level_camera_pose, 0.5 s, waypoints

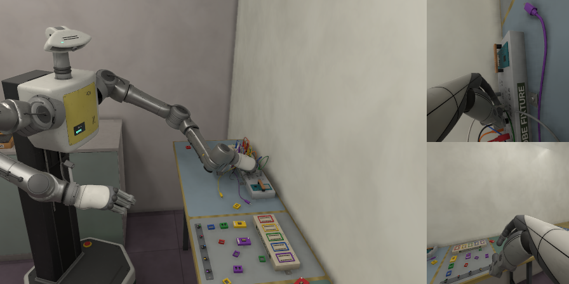R -220 621 860, 57 67 47, 81 -38 -44, 8, tips 17 33 122, 19 68 124, 7 46 80, -11 44 71. L 233 846 1494, 32 62 72, -93 4 38, 0, tips 18 -41 122, 19 -61 123, 7 -49 68, -11 -47 60. Base. Camera 901, 2 42 91, 100 -5 0
R445655465557567547581462456008t500500500i500500500m500500500r500500500 L558711623532562572407504538000t500500500i500500500m500500500r500500500 B500500500

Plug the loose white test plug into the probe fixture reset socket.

Rt500500501 L559716624534562571408508538000t503477489i505522486
